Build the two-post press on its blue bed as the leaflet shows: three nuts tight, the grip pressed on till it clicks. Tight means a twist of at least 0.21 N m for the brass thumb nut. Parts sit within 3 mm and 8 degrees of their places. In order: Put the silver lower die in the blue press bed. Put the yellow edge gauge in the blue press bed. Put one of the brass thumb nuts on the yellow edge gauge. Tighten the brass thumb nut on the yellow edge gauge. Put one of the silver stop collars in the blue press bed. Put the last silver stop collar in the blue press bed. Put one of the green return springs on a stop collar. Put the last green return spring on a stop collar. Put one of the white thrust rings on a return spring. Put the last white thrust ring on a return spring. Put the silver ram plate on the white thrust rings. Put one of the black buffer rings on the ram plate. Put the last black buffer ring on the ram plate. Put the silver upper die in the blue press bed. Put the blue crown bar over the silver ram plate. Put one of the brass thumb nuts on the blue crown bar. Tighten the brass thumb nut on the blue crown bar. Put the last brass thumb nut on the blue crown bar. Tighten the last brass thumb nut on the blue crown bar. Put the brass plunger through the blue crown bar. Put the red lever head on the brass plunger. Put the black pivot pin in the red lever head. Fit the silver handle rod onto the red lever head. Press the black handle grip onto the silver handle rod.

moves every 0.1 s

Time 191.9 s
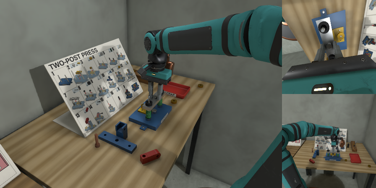C530 R517607428500600499413500549027

R499478498501500500510
R492466491
R484461480500500500511
R473469468
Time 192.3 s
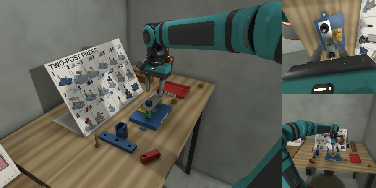C530 R515599426500600500413500549048

R464482459
R459496453500501500500
R457506451
R457514451
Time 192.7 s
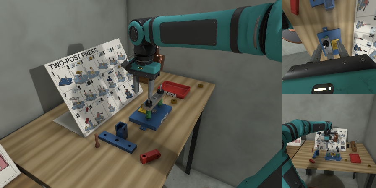C530 R502595413501600500413500550048

R457520452500500501504
R459525453
R462528456499500501497
R471529466
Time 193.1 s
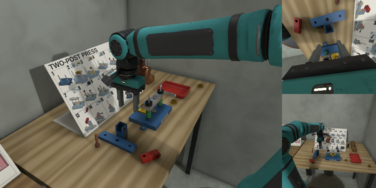C530 R489602398501600501413500550049

R480528477
R490520487
hold
hold
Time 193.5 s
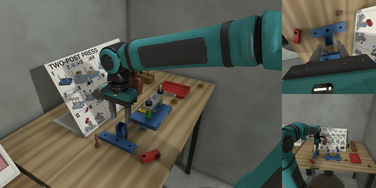C530 R484609393501600500413501550049

hold
hold
hold
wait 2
R500507500
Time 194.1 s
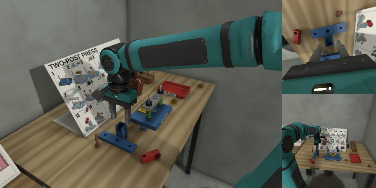C530 R484610393500600500413500550049

R500516500
R500524500
R501528499
R501525499
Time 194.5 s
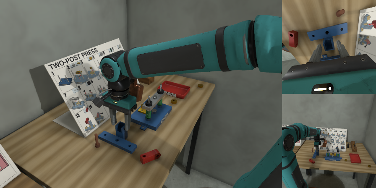C530 R484616393500600500413500550049

R501520499501500500500
R501512500
hold
hold
